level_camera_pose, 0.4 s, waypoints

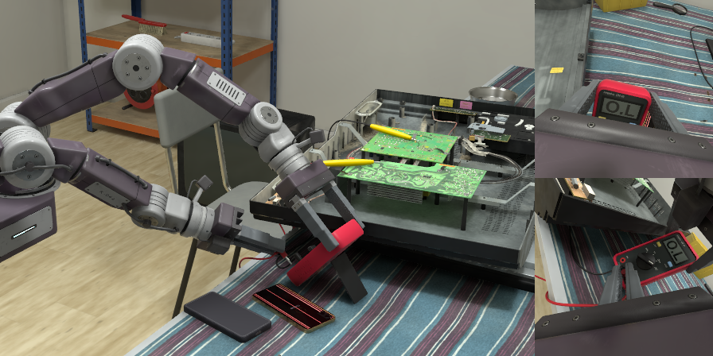R 28 798 1545, 91 40 16, 42 -75 -52, 9. L 152 738 1486, 60 67 -44, -59 0 -81, 82. Camera 866, 1 39 92, 100 -1 0
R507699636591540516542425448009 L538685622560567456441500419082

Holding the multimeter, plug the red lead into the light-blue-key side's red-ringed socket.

R507700636590540516542425448000 L537685622560567457442500419072
